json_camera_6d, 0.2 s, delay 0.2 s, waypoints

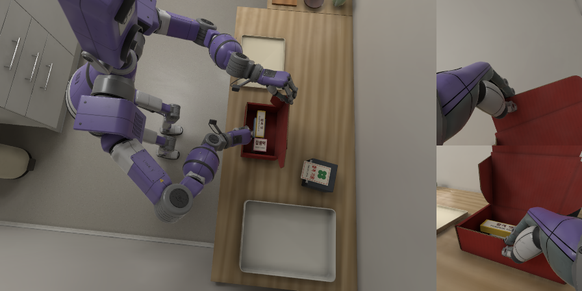R 117 -74 1041, 23 -32 92, 97 5 -23, 0, tips 16 40 124, 21 52 126, 5 51 124, -12 49 121. L 254 -163 834, 63 59 50, -66 8 74, 0, tips 16 -39 124, 24 -54 126, 6 -51 123, -10 -40 60. Base. Camera 1058, 0 -20 -98
{"right": {"position": [0.117, -0.074, 1.041], "rotation": [-0.027, -0.947, -0.321, 0.973, 0.049, -0.227], "gripper": 0.000, "thumb": [0.016, 0.040, 0.124], "index": [0.021, 0.052, 0.126], "middle": [0.005, 0.051, 0.124], "ring": [-0.012, 0.049, 0.121]}, "left": {"position": [0.254, -0.163, 0.834], "rotation": [-0.402, 0.802, -0.442, -0.664, 0.077, 0.744], "gripper": 0.000, "thumb": [0.016, -0.039, 0.124], "index": [0.024, -0.054, 0.126], "middle": [0.006, -0.051, 0.123], "ring": [-0.010, -0.040, 0.060]}, "base": [0.000, 0.000, 0.000]}

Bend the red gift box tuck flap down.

{"right": {"position": [0.115, -0.073, 1.045], "rotation": [-0.022, -0.946, -0.324, 0.974, 0.054, -0.222], "gripper": 0.000, "thumb": [0.017, 0.076, 0.104], "index": [0.018, 0.023, 0.111], "middle": [0.005, 0.043, 0.119], "ring": [-0.011, 0.042, 0.117]}, "left": {"position": [0.239, -0.161, 0.844], "rotation": [-0.476, 0.814, -0.333, -0.389, 0.145, 0.910], "gripper": 0.000, "thumb": [0.020, -0.077, 0.103], "index": [0.018, -0.031, 0.115], "middle": [0.004, -0.036, 0.115], "ring": [-0.010, -0.042, 0.057]}, "base": [0.000, 0.000, 0.001]}
